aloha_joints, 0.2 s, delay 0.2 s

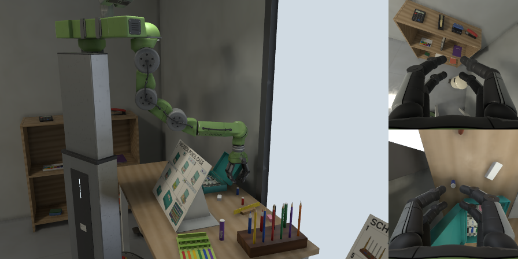R joints 44 -3 43 45 148 103 -40, 389 -495 838, 0 0 -100, -80 59 0, 25, tips 19 -21 147, 18 20 147, -18 20 146, -18 -20 146. L joints 55 -5 77 80 131 132 -118, 379 620 1322, 42 61 -67, 90 -35 25, 25, tips 18 21 147, 18 -20 147, -18 -20 147, -18 20 147. Torso joints 837. Base. Camera -998 -1326 1489, 76 60 -24, 62 -78 0
[0.952, -0.080, 1.336, 1.403, 2.287, 2.304, -2.067, 0.20, 0.018, 0.021, 0.147, 0.018, -0.020, 0.147, -0.018, -0.020, 0.147, -0.018, 0.020, 0.147, 0.769, -0.050, 0.753, 0.787, 2.579, 1.801, -0.695, 0.20, 0.019, -0.021, 0.147, 0.018, 0.020, 0.147, -0.018, 0.020, 0.146, -0.018, -0.020, 0.146, 0.837, 0.000, 0.000, 0.000]

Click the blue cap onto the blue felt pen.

[0.952, -0.080, 1.336, 1.403, 2.287, 2.304, -2.068, 0.20, 0.018, 0.021, 0.147, 0.018, -0.021, 0.147, -0.018, -0.021, 0.147, -0.018, 0.021, 0.147, 0.754, 0.034, 0.617, 0.726, 2.646, 1.649, -0.614, 0.20, 0.019, -0.021, 0.147, 0.018, 0.020, 0.146, -0.018, 0.020, 0.147, -0.018, -0.020, 0.147, 0.837, 0.000, 0.000, 0.000]
